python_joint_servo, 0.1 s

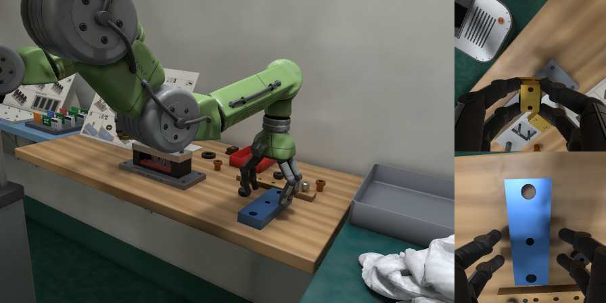R joints 23 -27 55 75 133 130 32, 394 -334 50, 0 0 -100, 21 98 0, 70, tips 19 -43 146, 18 43 147, -18 43 147, -18 -43 147. L joints -21 -27 71 68 58 -146 -68, 420 69 129, 0 1 -100, 85 53 1, 19, tips 18 17 146, 18 -17 146, -18 -17 146, -18 17 146. Torso joints 761. Base. Camera -333 -485 388, 89 32 -32, 36 -93 7
right.servo_j([0.410, -0.465, 0.962, 1.311, 2.317, 2.277, 0.551])
right.gripper.move(0.070)
right.move_thumb(0.019, -0.043, 0.146)
right.move_index(0.018, 0.043, 0.147)
right.move_middle(-0.018, 0.043, 0.147)
right.move_ring(-0.018, -0.043, 0.147)
left.servo_j([-0.367, -0.477, 1.239, 1.192, 1.016, -2.549, -1.192])
left.gripper.move(0.019)
left.move_thumb(0.018, 0.017, 0.146)
left.move_index(0.018, -0.017, 0.146)
left.move_middle(-0.018, -0.017, 0.146)
left.move_ring(-0.018, 0.017, 0.146)
torso.move(0.761)
base.move(0.000, 0.000, 0.000)

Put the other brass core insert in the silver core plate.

right.move_ring(-0.018, -0.043, 0.146)
left.servo_j([-0.385, -0.461, 1.297, 1.119, 1.022, -2.557, -1.053])
left.gripper.move(0.004)
left.move_thumb(0.018, 0.005, 0.141)
left.move_index(0.018, 0.001, 0.138)
left.move_middle(-0.018, 0.002, 0.138)
left.move_ring(-0.018, -0.001, 0.138)
